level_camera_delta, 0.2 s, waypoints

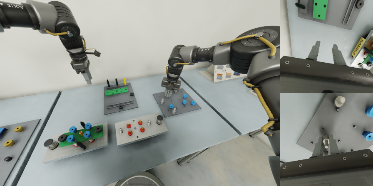R 196 456 472, 0 100 0, 92 0 -40, 17. L -289 309 443, 0 100 0, 27 0 -96, 36. Base. Head 1 43. Camera 1352, 0 68 73, 100 0 0

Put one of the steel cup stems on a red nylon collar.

R493472492500500500484 L500500500 E499500
